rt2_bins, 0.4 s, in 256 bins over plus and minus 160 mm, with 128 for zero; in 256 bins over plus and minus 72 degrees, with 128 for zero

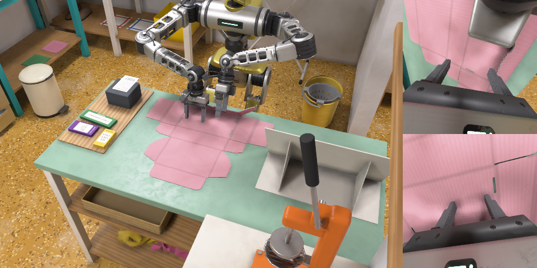R 447 -35 16, 15 1 -99, 2 -100 0, 65. L 449 87 90, 41 2 -91, -91 -4 -41, 86. Base. Camera 1538 476 1062, -66 -29 -69, -38 92 -2

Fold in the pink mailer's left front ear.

0 128 128 128 128 128 128 104 100 140 158 120 143 161 172 128 128 128
